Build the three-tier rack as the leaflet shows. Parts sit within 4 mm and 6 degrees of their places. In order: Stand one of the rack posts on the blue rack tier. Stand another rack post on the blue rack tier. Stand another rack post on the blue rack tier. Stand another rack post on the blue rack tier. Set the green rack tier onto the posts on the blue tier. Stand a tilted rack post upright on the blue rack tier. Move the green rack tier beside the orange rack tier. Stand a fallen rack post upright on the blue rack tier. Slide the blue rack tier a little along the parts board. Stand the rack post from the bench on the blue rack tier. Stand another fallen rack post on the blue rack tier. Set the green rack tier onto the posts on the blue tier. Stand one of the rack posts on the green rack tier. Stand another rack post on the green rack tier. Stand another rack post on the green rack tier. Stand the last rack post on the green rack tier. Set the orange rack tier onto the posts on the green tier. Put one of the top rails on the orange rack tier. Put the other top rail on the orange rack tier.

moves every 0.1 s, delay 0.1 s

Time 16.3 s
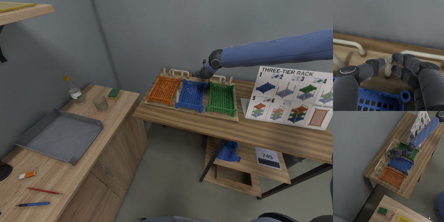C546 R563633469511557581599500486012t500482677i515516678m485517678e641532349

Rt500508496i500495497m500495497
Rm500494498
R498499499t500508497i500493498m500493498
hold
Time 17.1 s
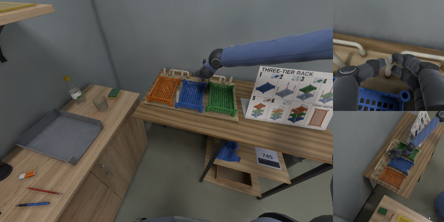C546 R563631469511557581599500486011t500483676i515516677m485517678e641531349

R497461485
R495466470500502499500
R494476456499503499500
R492484449499503499500e502487495
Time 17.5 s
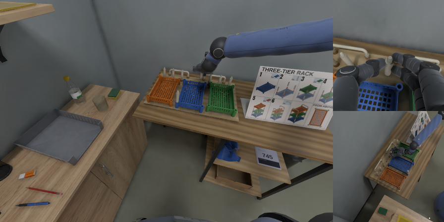C546 R562617460513557581599500485011t500483676i515516677m485516678e643523345

R491492445499503500500e498488498
R490496445499503500500
R491499445499504499500
R491500445499504499500e481485510
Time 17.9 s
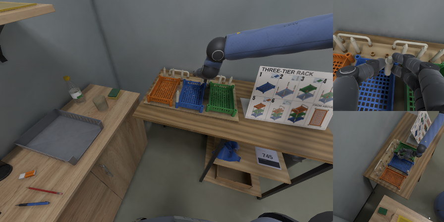C546 R559614438515558580598501481011t500483676i515516677m485516678e643518344

R490501446499503499500e467464511
R490502444499503499500e453448512
R491501445498504499500e448455513
R492502449498505499500e443459514
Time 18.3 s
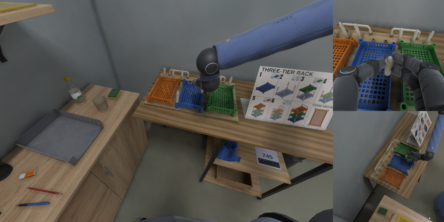C546 R556616415518558579598500478011t500483676i515516677m485516678e630504348

R494502457e436457510
R495501467499503499500e441460506
R496500476e456471502
R498500486e477486500
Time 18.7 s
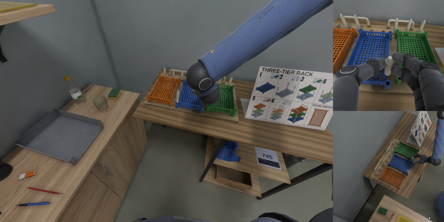C546 R554617398521559578597500474011t500483676i515516677m485516678e606486352

R500500495499501499500
hold
hold
hold
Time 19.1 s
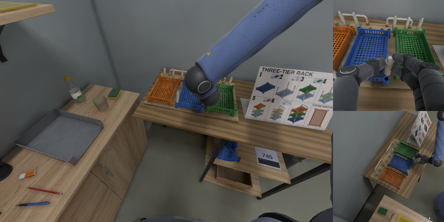C546 R554617397522559577596499473011t500483676i515516677m485516678e599482352

R497498498
R497501497499500500500e497499499
R496506494498500499500e484492500
R496509494e481495503
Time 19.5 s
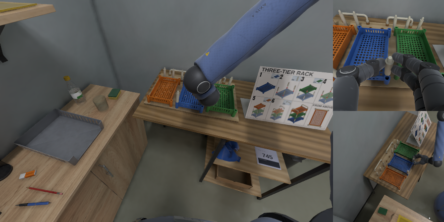C546 R553618396522560577596499473011t500483676i515516677m485516678e597481352

R497510496e489504506
R499512498e499511508
R501512498e501514508
R500508499e502510505
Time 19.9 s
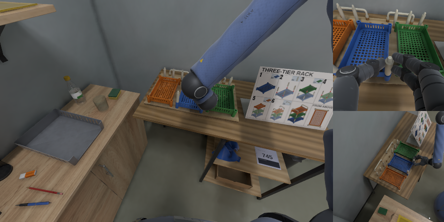C546 R553624395523561576596498473011t500483676i515516677m485516678e589481354

hold
R498500498
hold
hold
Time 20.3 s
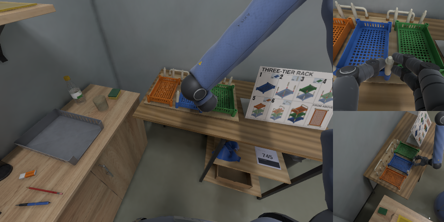C546 R553625395523561576596498473010t500483676i515516677m485516678e588482356

R499499499t500504499i500497500m500496499
Rt500499500i500499500m500499500
Rt500498500i500501500m500502500
Rt500497500i500503500m500503500
Rt500497500i500504500m500504500
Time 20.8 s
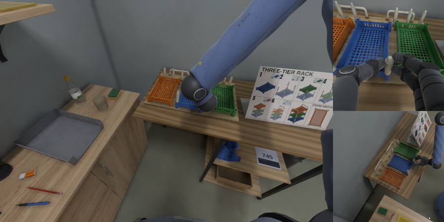C546 R553625395523561576596498473013t500482676i515517678m485517678e588482356

Rt500494500i500507500m500507500
R499498499t500494500
Ri500505500
Rt500497500
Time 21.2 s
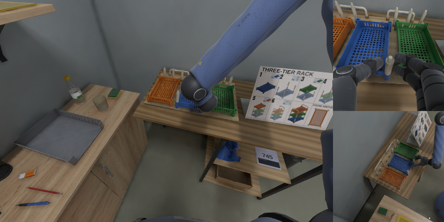C546 R553625395523561576596498473024t500476676i515523677m485523678e588482355

Rm500501500
hold
hold
R499489499
R499478499
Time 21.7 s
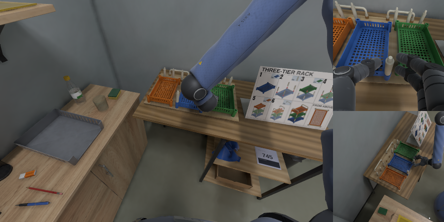C546 R553624395523561576596498473030t500473676i515525678m485525678e588482355

R499467498
R499461500500498500500e531474473
R495461511500496500500e542480471
R492466524501495500500e548492476
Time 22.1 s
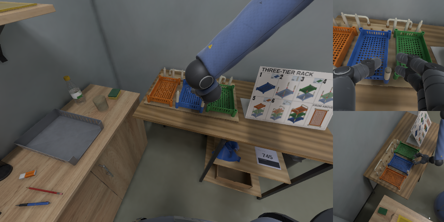C546 R553611396521561577597498475030t500473676i515525678m485525678e596473347

R489481537501494501500e548512487
R486493547501493501500e552536501
R485502551501493500500e555556510
R486505551501493500500e550558510
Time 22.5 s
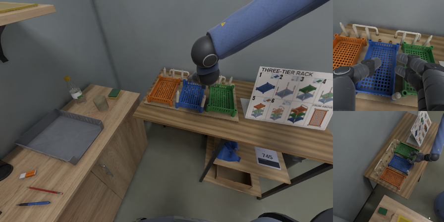C546 R548604413515560578599498483030t500473676i515525678m485525678e613476342

R487508548502493501500e535547507
R485509547502493501500e522536507
R484511547502492501500e516532507
R485513547502492501500e512529507
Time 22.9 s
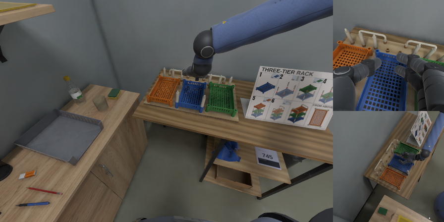C546 R542608434507560580600498492030t500473676i515525678m485525678e625494346

R486514548502493501500e510531508
R486514548502493501500e515543509
R486514548501492501500e511542510
R487514546501492501500e502530510
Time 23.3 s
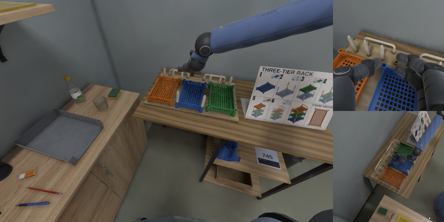C546 R536613455499559581600499502030t500473676i515525678m485525678e627506350

R486511542502492501500e500527509
R488509535502493501500e506534507
R491508526e504532507
R494506518501498501500e499520506
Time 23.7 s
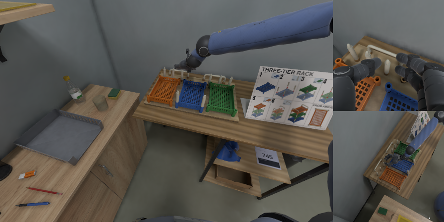C546 R531618473491558581599499511030t500473676i515525678m485525678e628518354

R495503509e497509504
Re499505502
hold
hold
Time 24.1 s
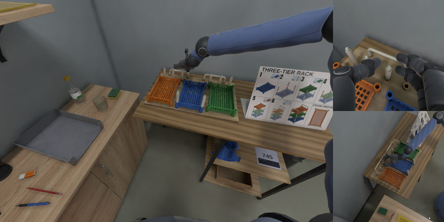C546 R530619476490557581599500512030t500473676i515525678m485525678e627522356

R499508500
R499518502
R499523502
R499523502t500503500i500497500m500496500
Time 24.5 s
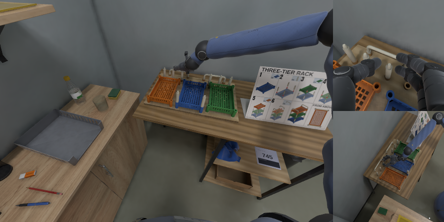C546 R530625477490557581599500512030t500473676i515525678m485525678e626524357

R498520501t500511500i500489500m500489500
R498517501m500489500e496511504
R499508501t500501500i500500501m500499500e496505503
Rt500502499i500498499m500497499
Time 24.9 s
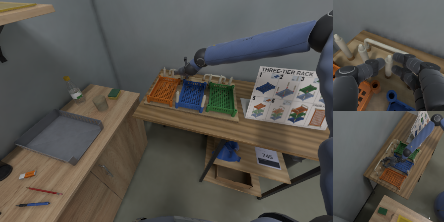C546 R530633478490557581599500512013t500482676i515517678m485517678e624530359

Rt500506498i500495498m500496498
Rt500510497i500492497m500492497
Rm500493498
hold
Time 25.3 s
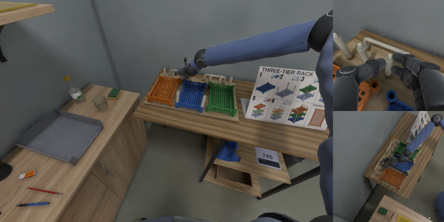C546 R530634478490557581599500512011t500483676i515517677m485516677e624529359

R499497499i500493498
R499489499
R499479498
R500469495
R501465490
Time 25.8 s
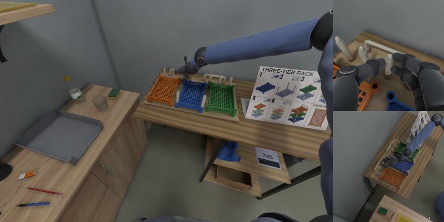C546 R530630478490557581599500512011t500483676i515517678m485516677e625527358

R503470480498500499500
R505479474497500498500
R505489475
R504496480499500499500
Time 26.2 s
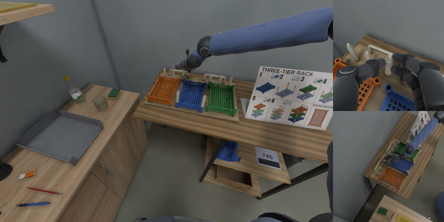C546 R532618471490559580599499513011t500483676i515517677m485516677e630520354

R502499489
R500499496
hold
hold
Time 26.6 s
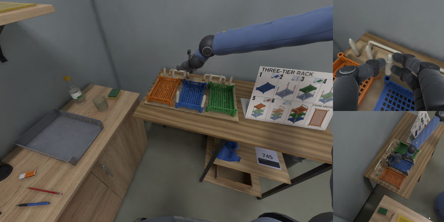C546 R533617466491559580599498513011t500483676i515517677m485516677e632519352

R500503494501500501500e503503499
R501508491502500502500
R501511492
R500512497
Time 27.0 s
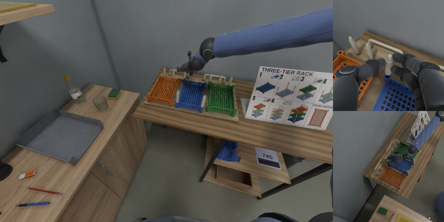C546 R533619464490558581599500512011t500483676i515517677m485516677e633520351

R499512499
R499511499
R500506499
hold
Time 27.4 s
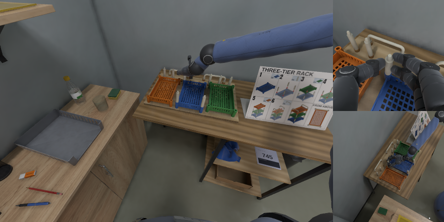C546 R533625464490558581599500512011t500483676i515517677m485516677e633523352

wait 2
R499500499t500504499i500497499m500497499
Rt500499500i500500501m500500501
Rt500498500i500502500m500502500
Rt500497500i500503500m500503500
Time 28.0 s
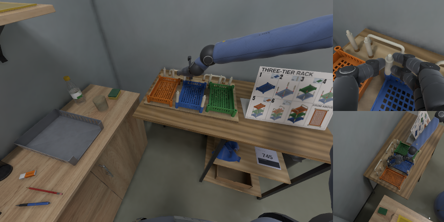C546 R534625464490558581599500512012t500482676i515517678m485516678e634524352

R499499499t500497500i500504500m500504500
Rt500494500i500506500m500508500
Rt500494500i500505500
Ri500504500
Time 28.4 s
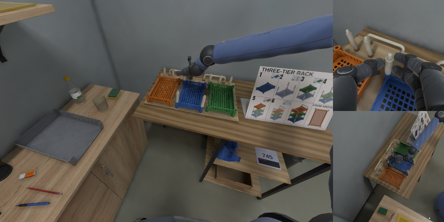C546 R534626464490558581599500513020t500478676i515521678m485520678e634524352

hold
Rm500501500
hold
R499498499t500499501
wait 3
R499488499
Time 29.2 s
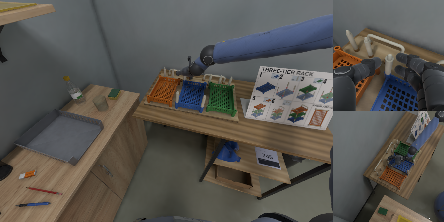C546 R534625464490558581599500513030t500473677i515525678m485525678e634524352

R499477499
R500465499500502500500
R504460499500504500500e500480494
R521469499500507500500e505485492
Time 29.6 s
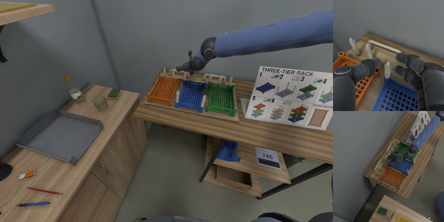C546 R534615464491558581599500511030t500473677i515525678m485525678e634520351

R540484498500511500500e513494489
R550497499500513500500e515502490
R552503499500513499500e514504491
R551509499500513499500e513508493
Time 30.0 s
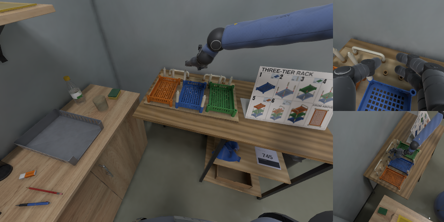C546 R552610464503558581600501496030t500473677i515525678m485525678e639515346

R548513498500512499500e512510494
R542516498500511499500e509513497
R536517499500510499500e507512498
R527513499500507500500e504510500
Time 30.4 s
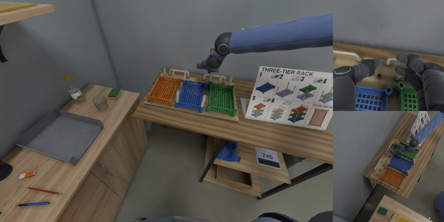C546 R572616464517558580598500479030t500473677i515525678m485525678e644518343

R518508499501505500500
R508503498
R502500499500501499500
hold
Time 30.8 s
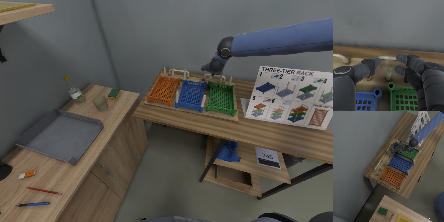C546 R579620464521557579596501474030t500473677i515525678m485525678e646520342

hold
R499507498
R499516498
R500523499
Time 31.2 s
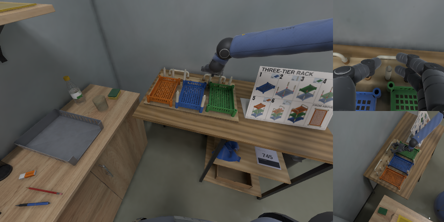C546 R579622464522558579596500473030t500473677i515525678m485525678e646521343

R500522501t500505500i500496500m500496500
R500521501t500513500i500488500m500489500
R500516501m500489500e501518504
R499508500t500503499i500497500m500498500e503514501
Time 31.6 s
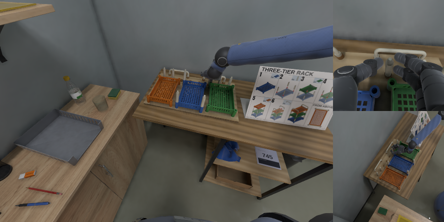C546 R580632465522558579596500473016t500481677i515519678m485519678e645526345

Rt500505497i500496498m500496498
R499499499t500509496i500494497m500494498
Ri500493497
Rm500493498
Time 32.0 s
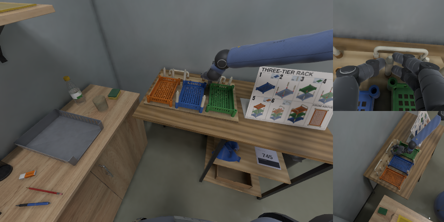C546 R580634465522558579596500473011t500483676i515516678m485517678e645530345

Rt500508497
R499497499
R499488499
R498477499
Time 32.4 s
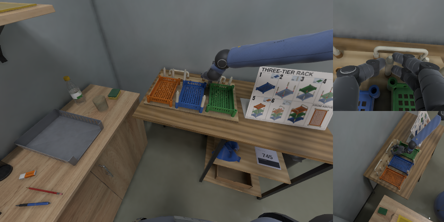C546 R580633465522558579596500473011t500483676i515516678m485517678e645530345

R494466495500497500500
R489462490499494500500
R484469484499490500500
R480481481499487500500
